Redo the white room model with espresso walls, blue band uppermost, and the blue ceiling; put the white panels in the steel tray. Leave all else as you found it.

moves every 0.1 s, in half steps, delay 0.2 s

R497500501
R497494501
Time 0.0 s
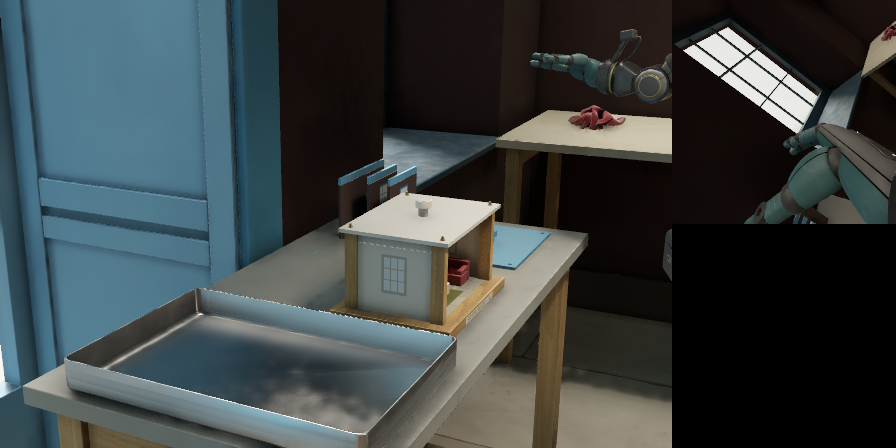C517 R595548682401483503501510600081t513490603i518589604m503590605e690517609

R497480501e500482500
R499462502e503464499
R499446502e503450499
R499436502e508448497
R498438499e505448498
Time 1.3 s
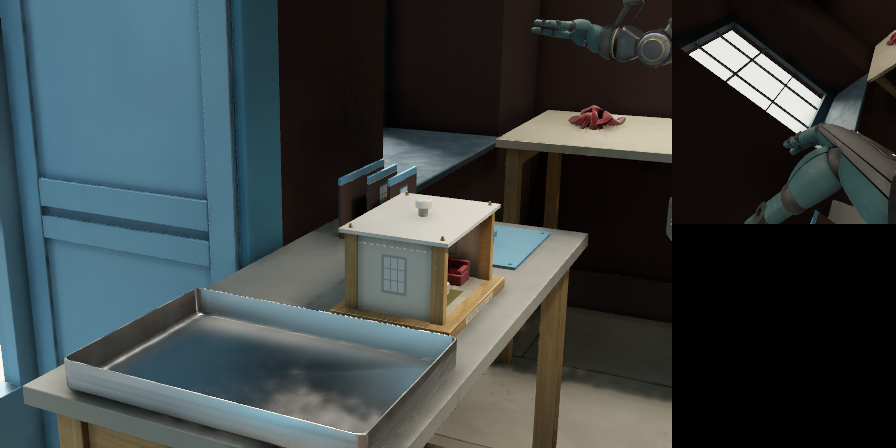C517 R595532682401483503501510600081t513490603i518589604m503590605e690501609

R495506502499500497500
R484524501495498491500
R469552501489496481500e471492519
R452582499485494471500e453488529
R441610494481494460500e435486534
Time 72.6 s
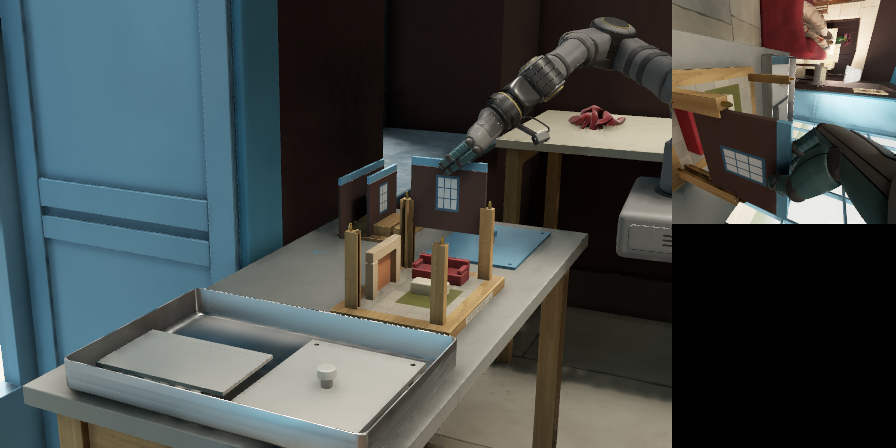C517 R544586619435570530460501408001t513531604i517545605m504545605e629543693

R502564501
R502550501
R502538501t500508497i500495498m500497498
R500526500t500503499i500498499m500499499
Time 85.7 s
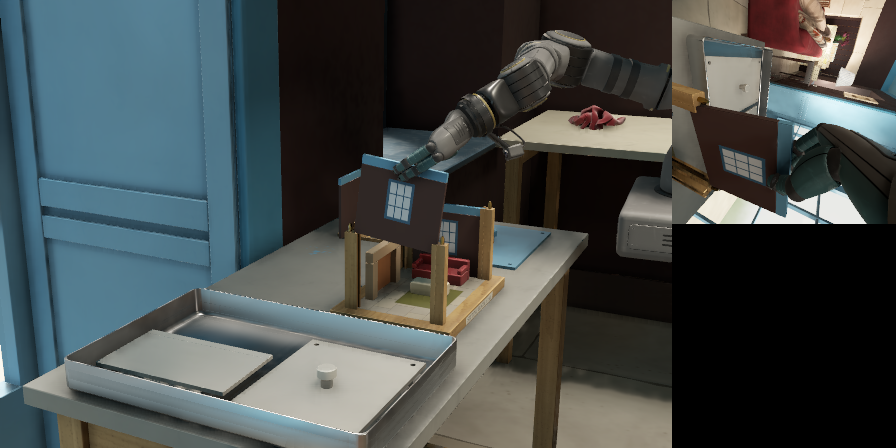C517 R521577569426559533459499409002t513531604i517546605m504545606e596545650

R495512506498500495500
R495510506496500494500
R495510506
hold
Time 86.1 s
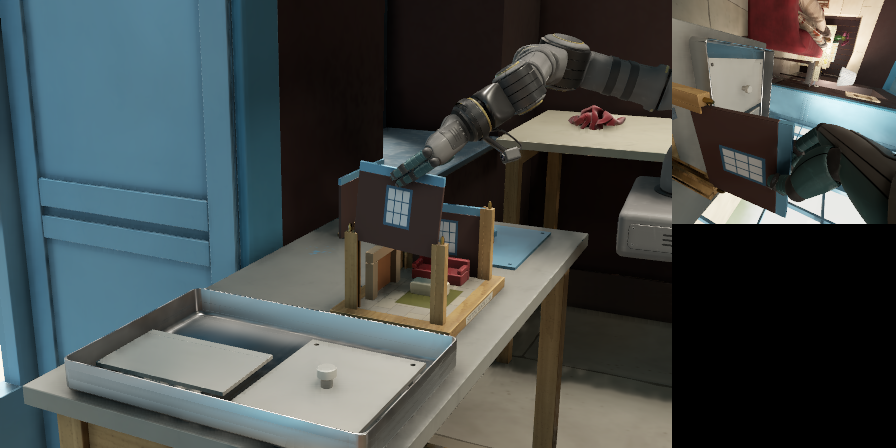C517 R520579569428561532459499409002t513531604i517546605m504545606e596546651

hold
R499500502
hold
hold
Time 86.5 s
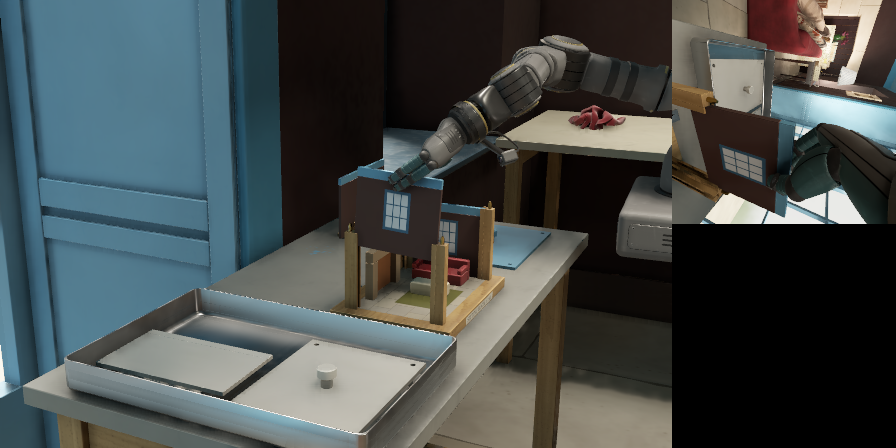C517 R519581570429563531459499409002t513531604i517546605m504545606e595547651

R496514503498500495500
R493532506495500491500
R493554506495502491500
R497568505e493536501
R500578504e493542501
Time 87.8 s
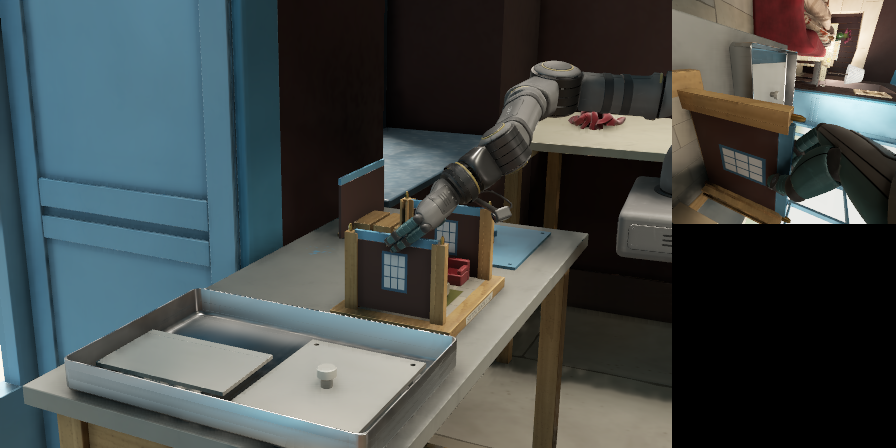C517 R518605570432567530458499409002t513531604i518546605m504546605e594558650

Rt500498500i500502500m500502500
Rt500498500i500503500m500503500
Rt500494500i500506500m500507500
Rt500495500i500506500m500507500
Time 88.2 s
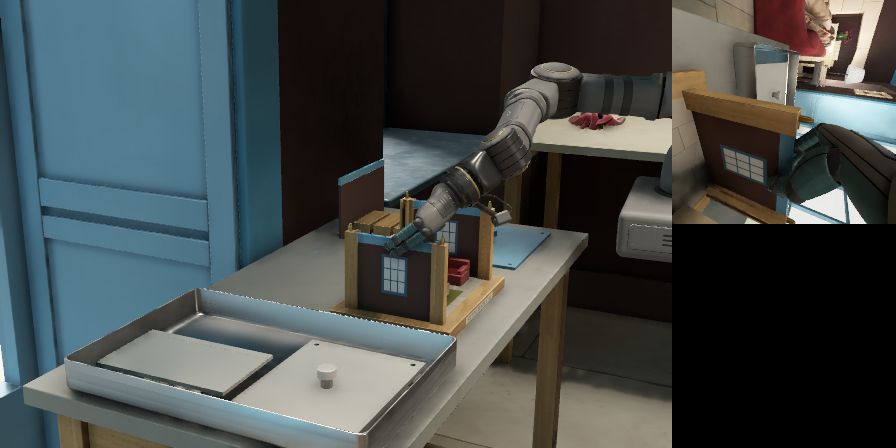C517 R518606570432567530458499409006t513529604i518548605m504547606e594559650

Ri500505500
R499496502
R500478500
R501456503e502486505
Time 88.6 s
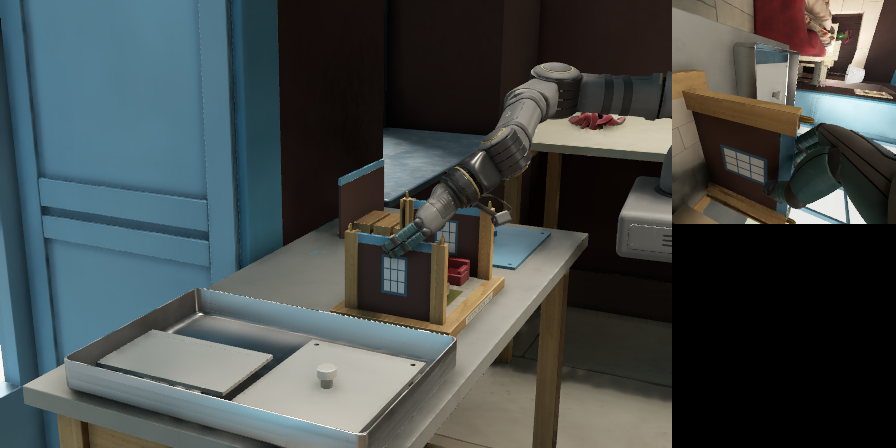C517 R518606570432567530458499409017t512524604i518553605m504554605e594559650

R500430513
R498416528498504499500
R496428556498518499500
R495450582496532498500m499500500
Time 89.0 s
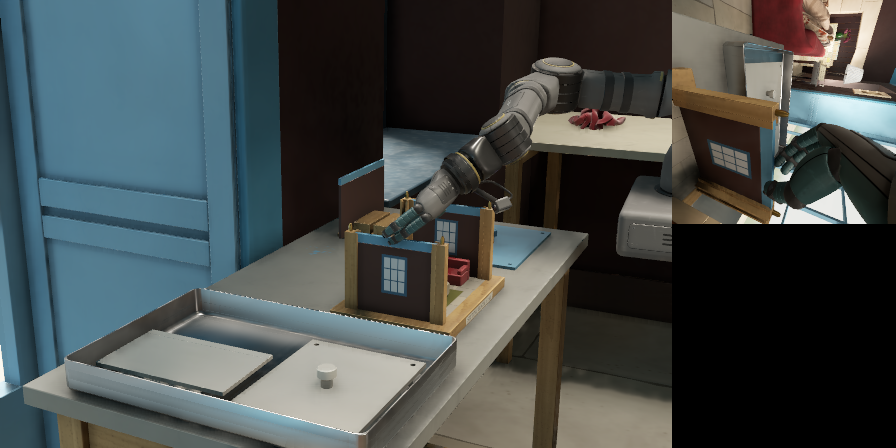C517 R518601571432567530458499409018t513524604i518555605m504555606e594557651

R491476608496542498500e515486543
R491492622496546498500e517494548
R489500630496548498500e519498549
R488502632496548498500e520498547
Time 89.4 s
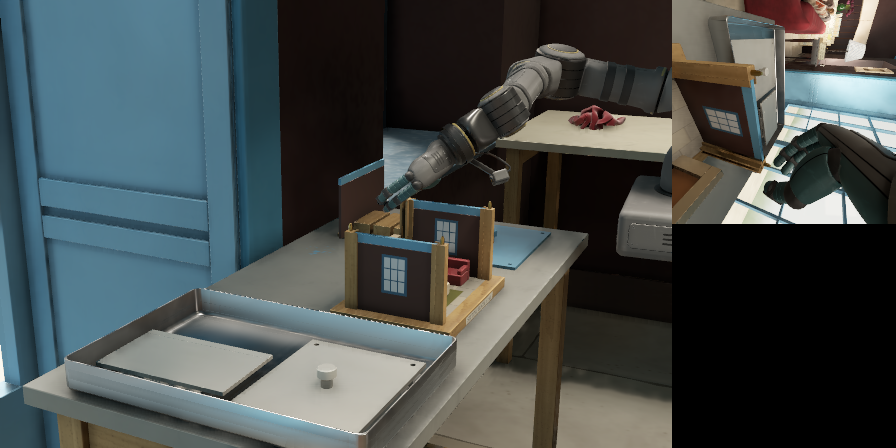C517 R517591582437568538446498416018t513524604i518555605m503555606e596551657

R488504634496548498500e521498545
R488504634496548498500e519498540
R489504634496550498500e520498538
R490504633496550498500e518500533
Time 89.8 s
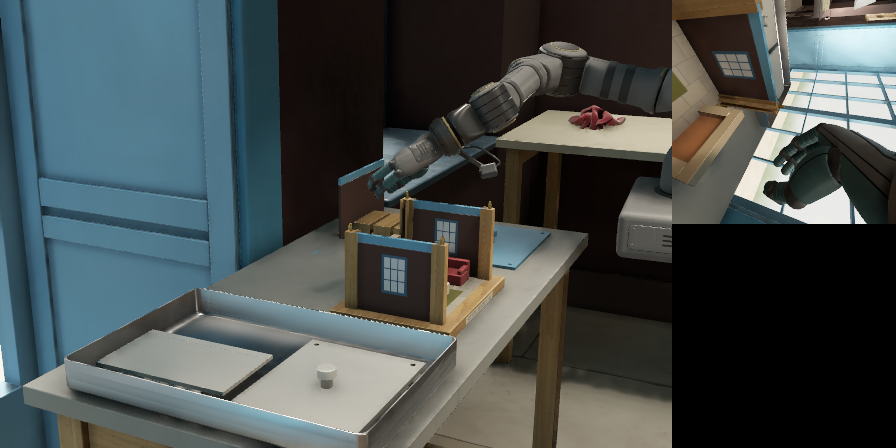C517 R516592606452570553424497435018t513524604i518555605m503555606e599551665

R490504633496550498500e517502530
R488504634495548497500e516502527
R488504634495548497500e515504525
R487506635496548498500e514506522
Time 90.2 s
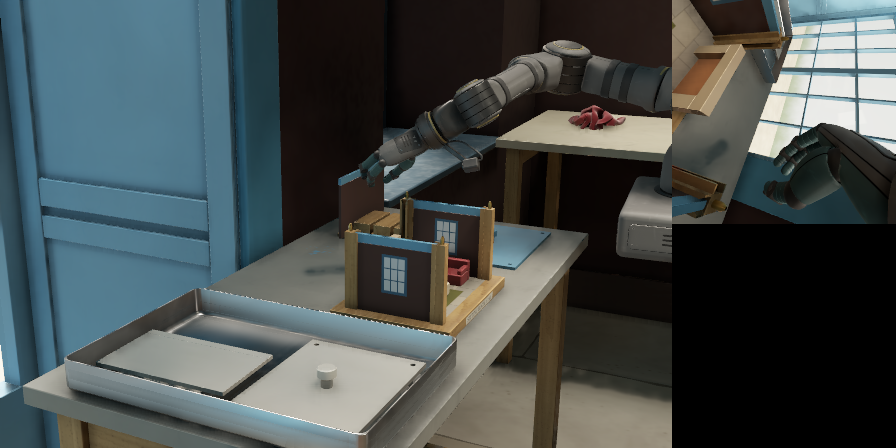C517 R515593625466571562410496456018t513524604i518555605m503555606e602551671

R489504634496548498500e508504515
R488504636496548498500e506506512
R489504634496548498500e503508508
R488504636496548498500e497508501
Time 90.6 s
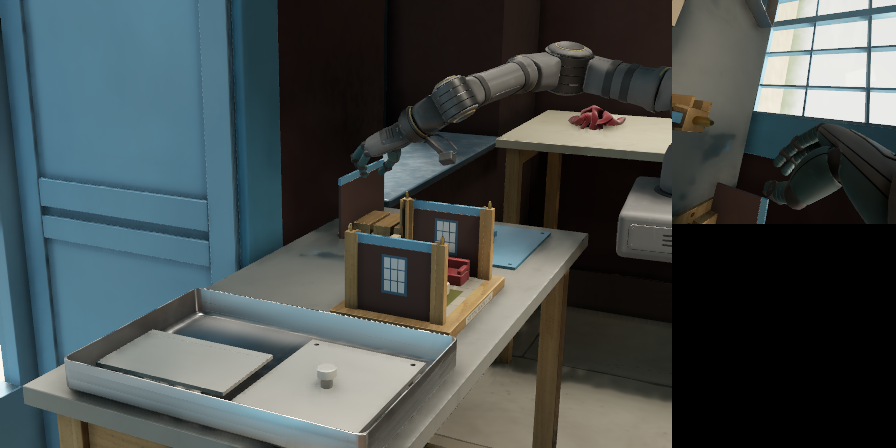C517 R513594650487574567401497485018t513524604i518555605m503555606e605552674

R488504634496548498500e494510495
R488504634496548498500e490512489
R489504634496548498500e484516482
R489506634496548498500e478522472
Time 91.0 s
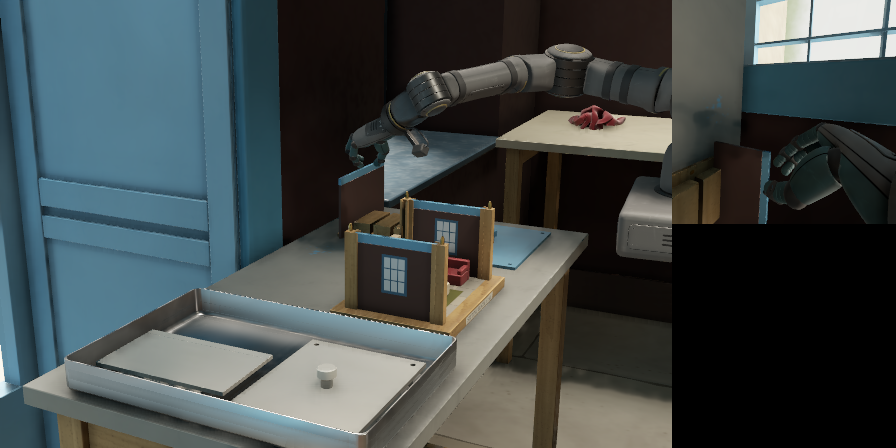C517 R512595669504575566400498509018t513524604i518555605m503555606e605553675

R488512623496544498500
R491522608498540499500
R494540577500528500500
R497556547
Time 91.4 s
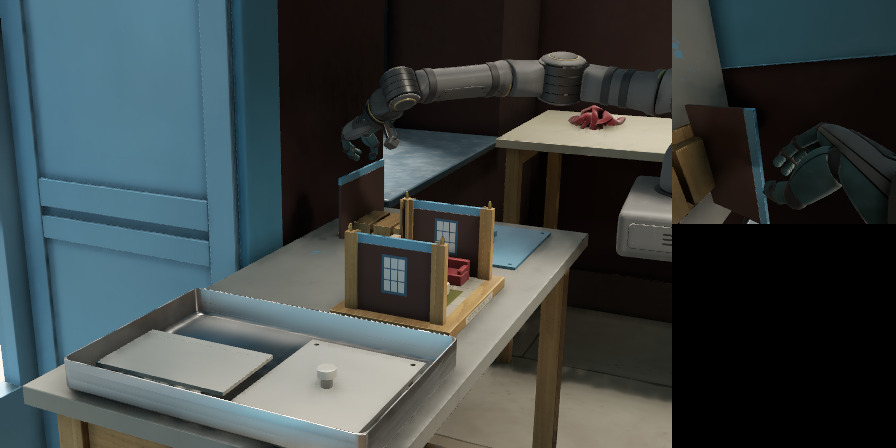C517 R510596693524577559408500538018t513524604i518555605m503555606e602556671

R499558521
R500552509500500500500
R501534503
hold
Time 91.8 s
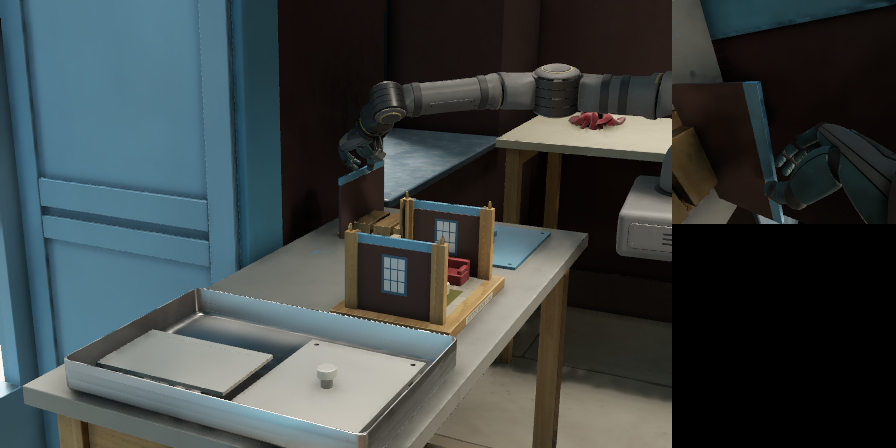C517 R510605701530577557412500547018t513524604i518555605m503555606e598561665

hold
hold
hold
hold
hold
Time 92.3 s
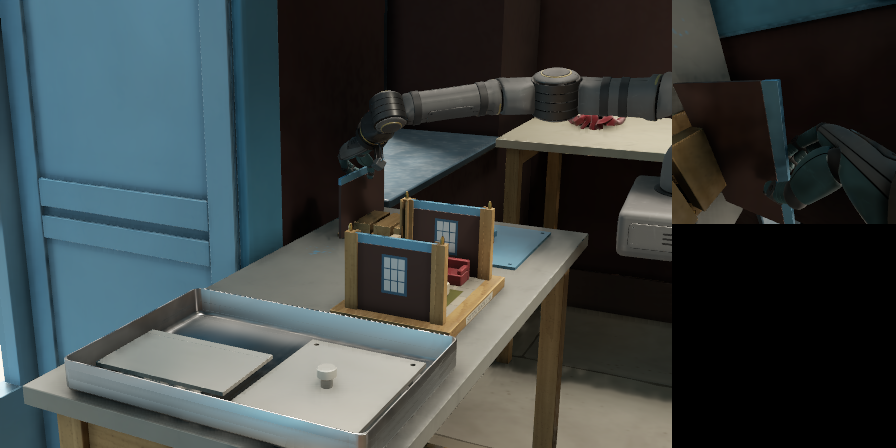C517 R510608701530577557411500546018t513524604i518555605m503555606e598563665

hold
R501500498
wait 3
Rt500502500i500498500m500497500
Rt500504500i500495500m500494500
Rt500504500
Rt500504500i500495500m500494499
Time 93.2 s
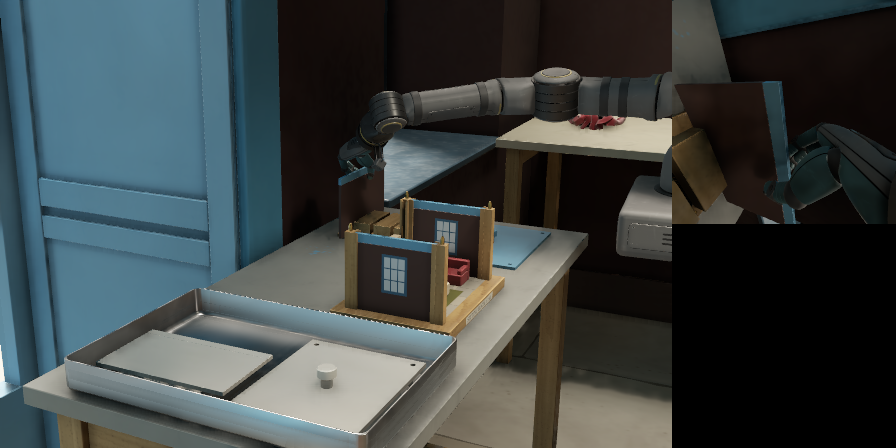C517 R510608700530577557411500546018t513524604i518554605m503554606e598563665

Rt500504500i500495500m500494500
Rt500504500i500495500m500495500
Rt500504500i500495500m500495500
Rt500501500i500496500m501499499
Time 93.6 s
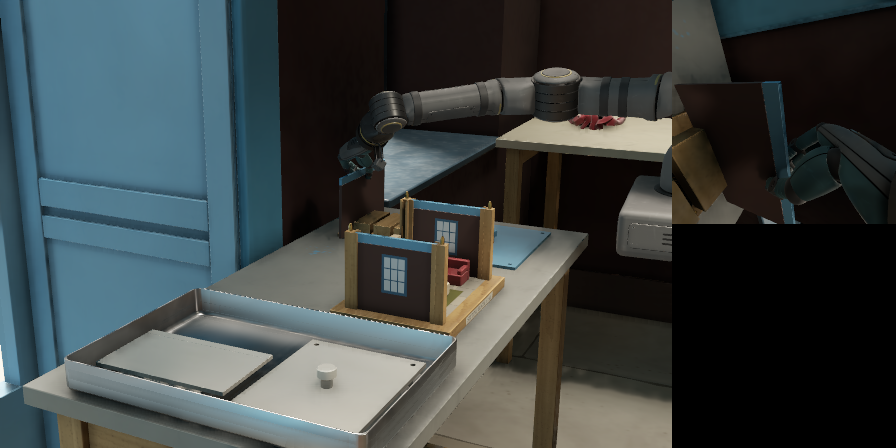C517 R510608700530577557411500546006t513529604i518548605m503547605e598563665

Rt500505498i500497498m501498498
Rt501509496i499496497m501497498
R502496501t501512496i499495497
R502478501
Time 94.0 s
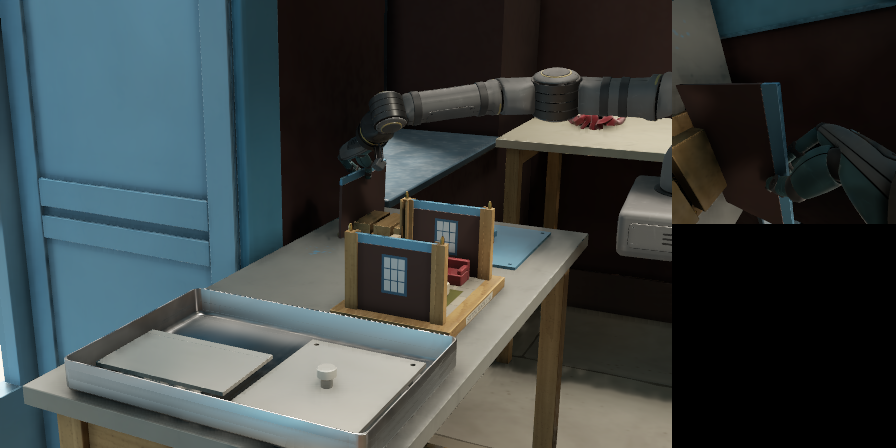C517 R510608700530577557411500546003t513529605i518545606m504545605e598563665

R502456501t501510497m500496498
R499430502
R500416500i500494498e499472497
R500418500e501470494
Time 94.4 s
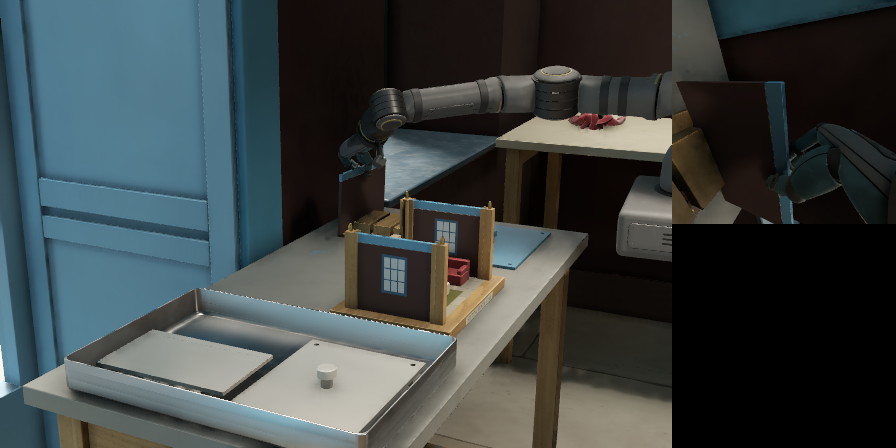C517 R510606700530577557411500546002t513531604i517545605m504545605e598561665

R502432501e500478496
R502456501e500482496
hold
hold
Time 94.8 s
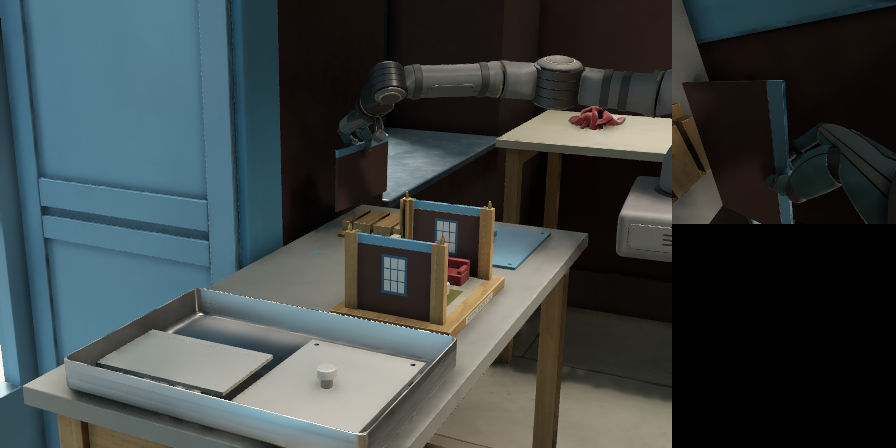C517 R510593700530577557411500546002t513531604i518546605m504545605e598557665

hold
hold
hold
B499504500
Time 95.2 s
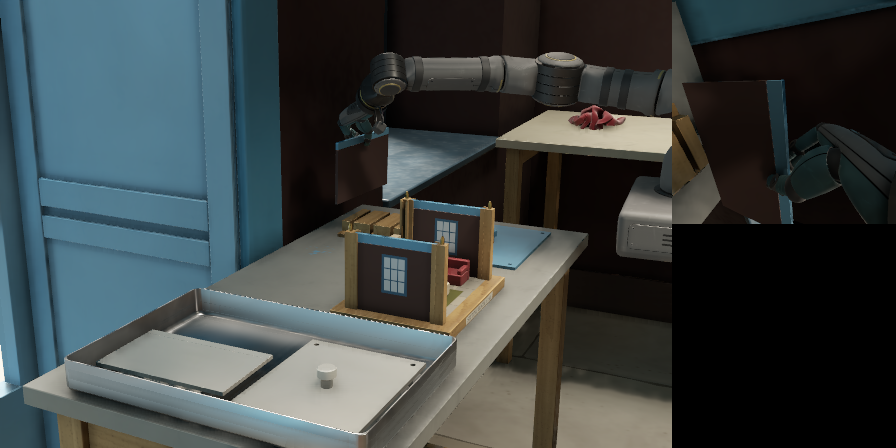C517 R510591700530577557411500546002t513531604i518546605m504545605e598555665

B498513500
B496524500
B495534500
B493542500
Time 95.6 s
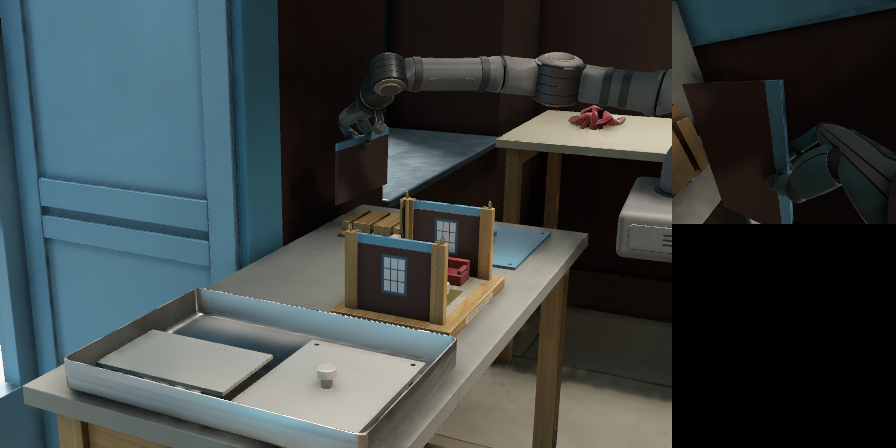C517 R509591699530577557411500546002t513531604i518546605m504545605e598555662

B492549500
B491555500
B491561500
B490565500
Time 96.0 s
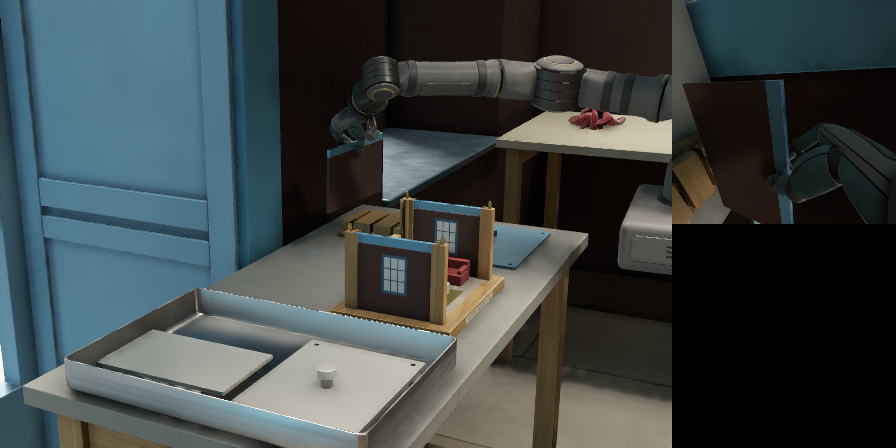C517 R505591682530577557411500546002t513531604i518546605m504545605e594555646

B489568500
B488569500
B489569501
B489567501
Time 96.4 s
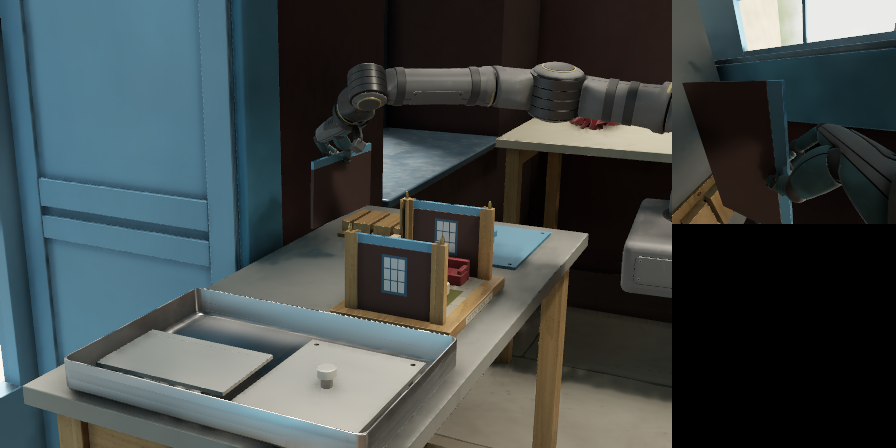C517 R498591655530577557411500546002t513531604i518546605m504545605e587555619

B490563500
B491558500
B492553500
B493546500
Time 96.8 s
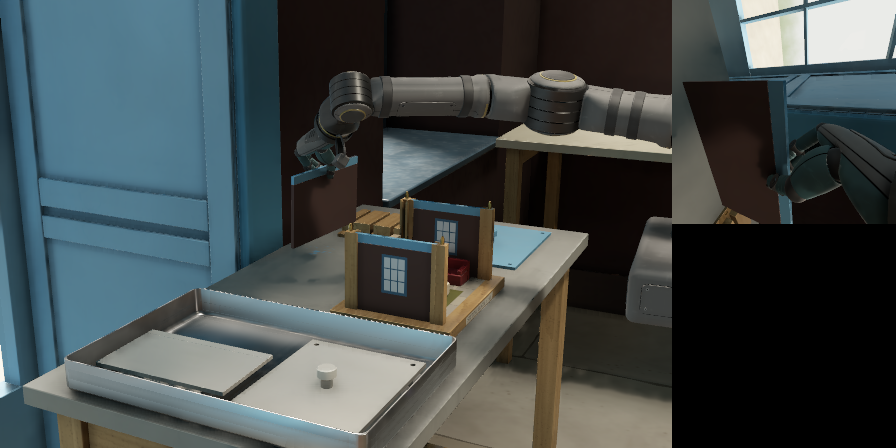C517 R491591629530577557411500546002t513531604i518546605m504545605e579555591

B494538500
B495528500
B497519500
B499509500
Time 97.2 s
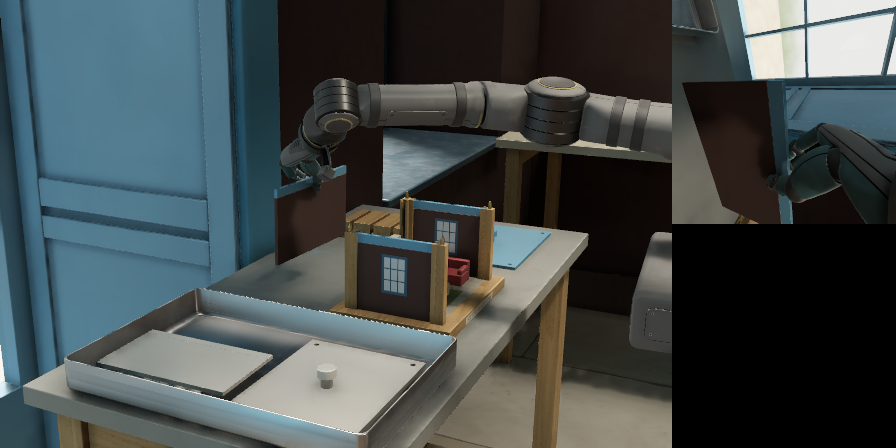C517 R485591606530577557411500546002t513531604i518546605m504545605e574555571

hold
hold
hold
hold
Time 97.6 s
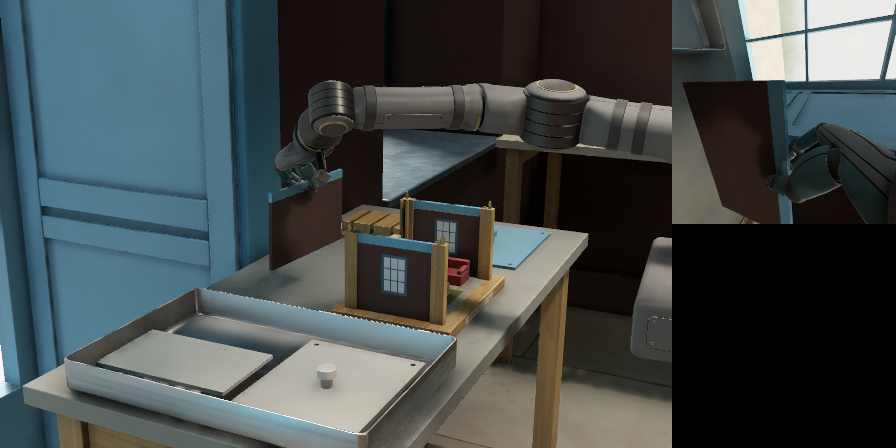C517 R484591601530577557411500546002t513531604i518546605m504545605e573555566

R508476502
R516450503
R527416504502498501500
R537396502
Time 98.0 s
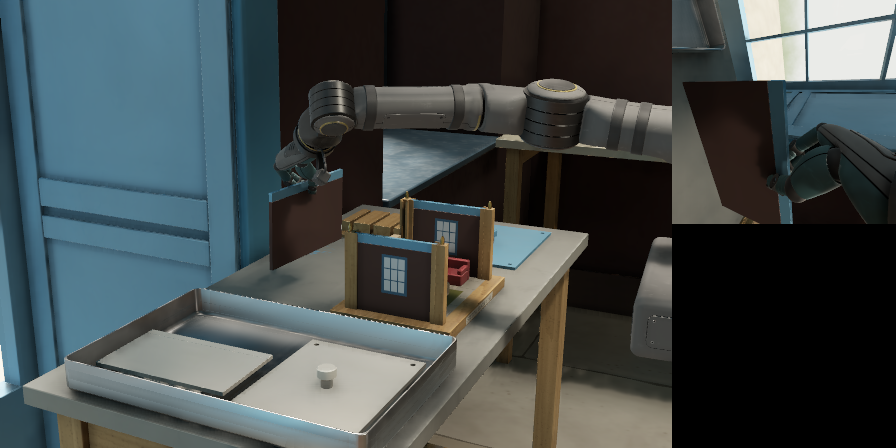C517 R484590602530577557411500546002t513531604i518546605m504545605e573555566

R552384503503498499500e543440545
R565388502503496499500e554442554
R589412504505494498500e578448574
R610446506507492499500e598456588
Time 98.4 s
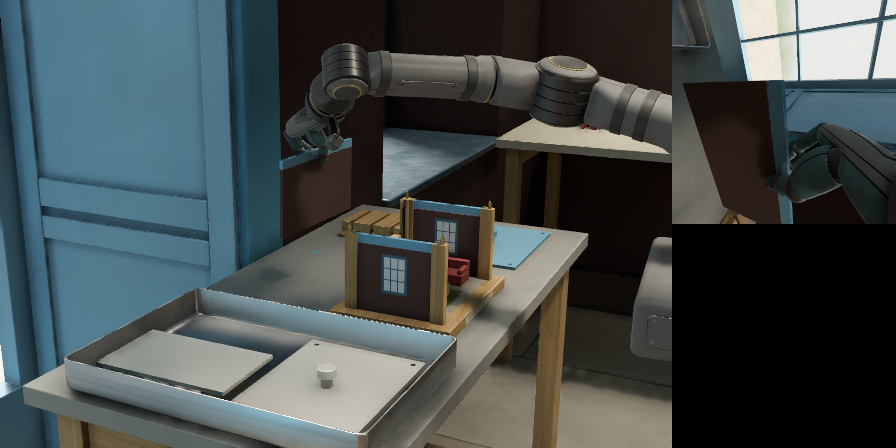C517 R489575602529576558411500545002t513531604i518546605m504545605e578547572

R612482507507492499500m500497499e602470584
R599508505507494499500e590484567
R567530503504496497500e561498544
R539538501e534508527
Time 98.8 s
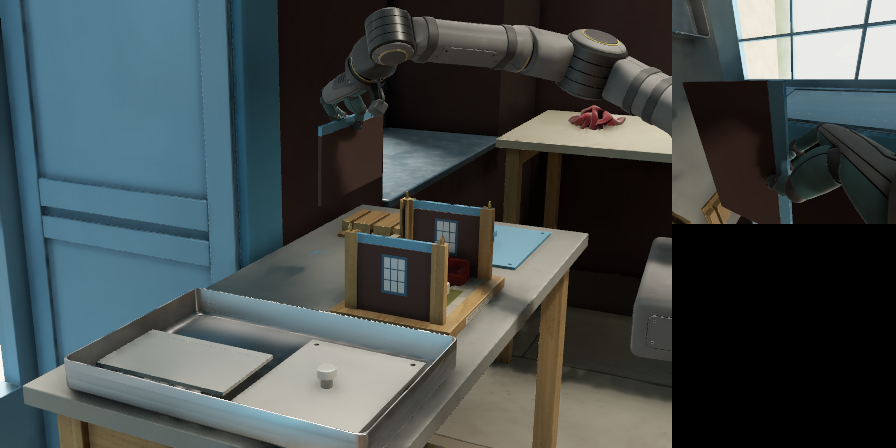C517 R504564603526574562409498541002t513531604i518546605m504545605e592539585

R518532500
hold
hold
hold
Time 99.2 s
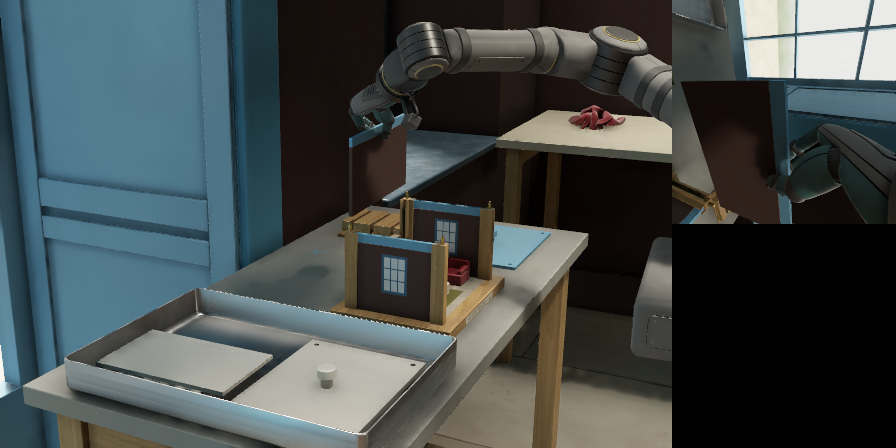C517 R513569603526573564408498539002t513531604i518546605m504545606e600539591

R499500502
hold
R499502502
R500506500501498498500
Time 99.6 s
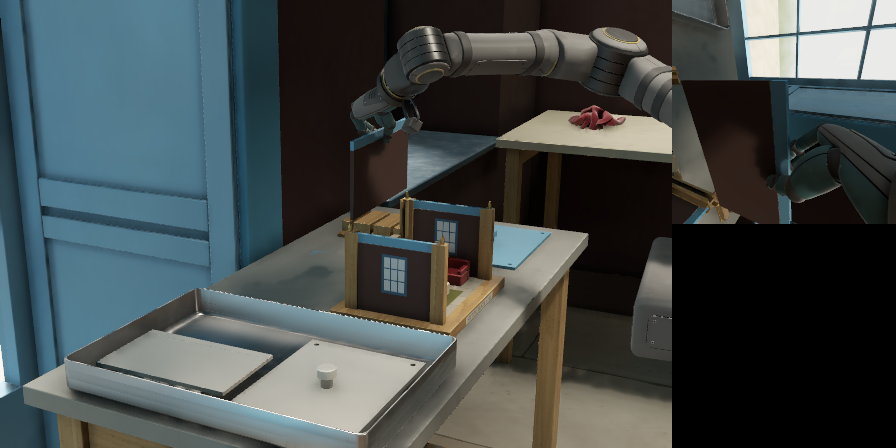C517 R513570603526573564408498540002t513531604i518546605m504545606e600540591

R498510499504498497500
R498512499504498495500
R498514499
R500514500
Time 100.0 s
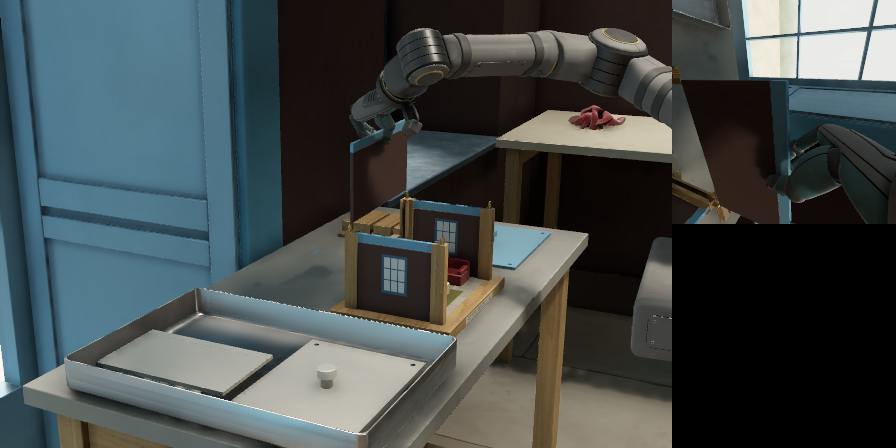C517 R513571603526572564408499539002t513531604i518546605m504545606e600540591

R500514500
R499512497
R496510494
R495508491
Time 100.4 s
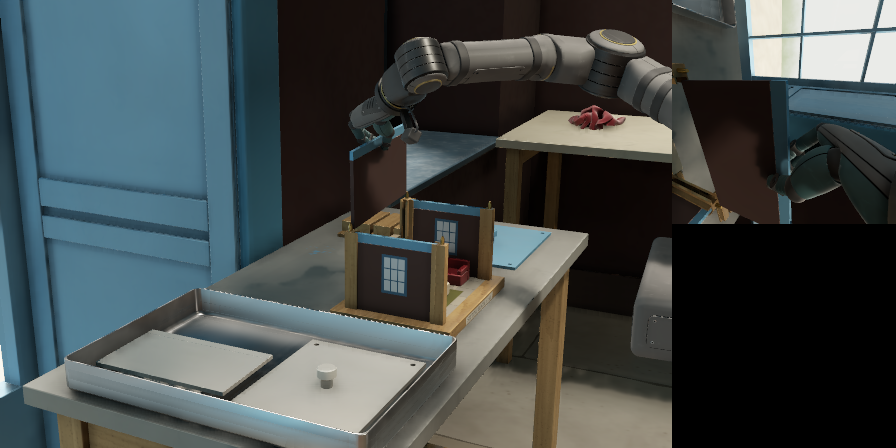C517 R513573603527571565408500539002t513531604i518546605m504545606e599541591

R497508492
R499510497497500501500
R500512500
R501512503
